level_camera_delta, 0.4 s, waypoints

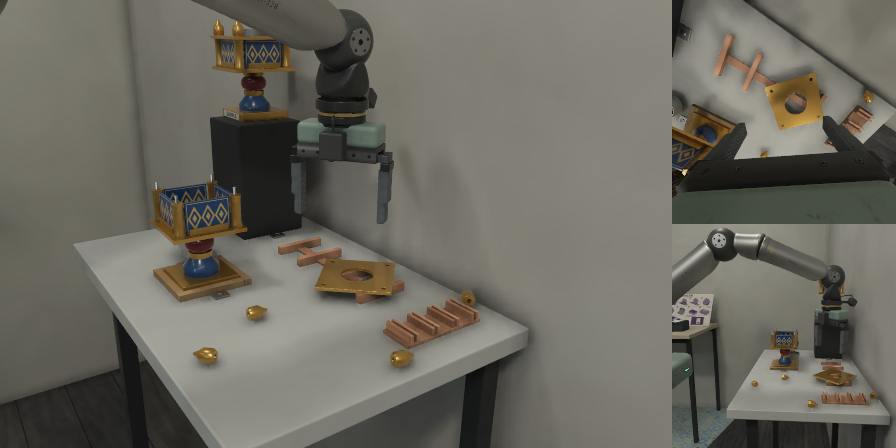R 8 242 774, -1 100 0, 94 0 -33, 110. Base. Camera 357, 0 32 95, 100 -1 0

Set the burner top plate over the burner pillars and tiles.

R525574494500477499500 B500500500
